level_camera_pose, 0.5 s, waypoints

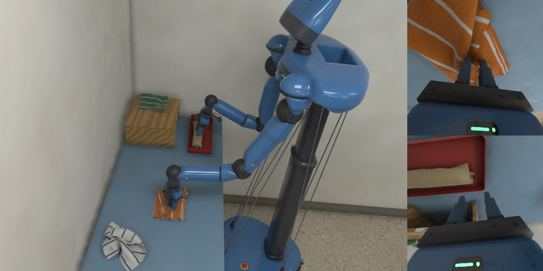R 76 1262 1765, -26 97 0, 6 2 -100, 42. L -40 1380 1274, 0 100 -1, 72 0 -69, 22. Base. Camera 2245, 5 59 81, 100 -9 0
R519815691474597500506502400042 L490845568500600499572500431022 B500500500

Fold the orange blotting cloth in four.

R519816691 L489846570500600500572500431022
